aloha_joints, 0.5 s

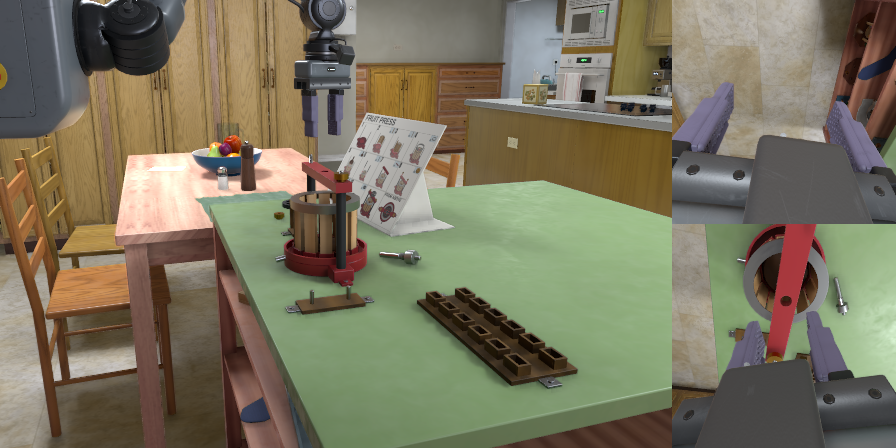R joints 137 19 71 134 56 30 70, 36 -567 261, -1 1 -100, 49 -87 -1, 44. L joints 156 7 -138 120 -29 42 -162, 387 63 298, 0 0 -100, 0 -100 0, 94. Torso joints 563. Base. Camera -1043 -419 380, 95 -15 -27, -16 -99 0
[2.726, 0.123, -2.403, 2.096, -0.502, 0.740, -2.828, 1.00, 2.385, 0.338, 1.241, 2.336, 0.980, 0.522, 1.230, 0.47, 0.563, 0.000, 0.000, 0.000]

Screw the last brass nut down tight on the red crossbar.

[2.727, 0.124, -2.402, 2.096, -0.502, 0.741, -2.828, 1.00, 2.260, 0.139, 1.517, 2.357, 1.012, 0.430, 1.186, 0.47, 0.563, 0.000, 0.000, 0.000]
